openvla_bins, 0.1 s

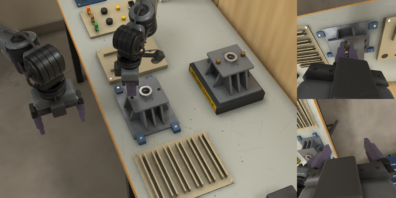R -220 57 1014, 0 63 78, -93 29 -23, 94. L -52 -29 1246, 1 63 78, -2 -78 63, 12. Base. Camera 1070, -1 -63 -78

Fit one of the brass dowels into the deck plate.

128 128 128 128 128 128 255 128 129 129 128 128 128 1 128 128 128
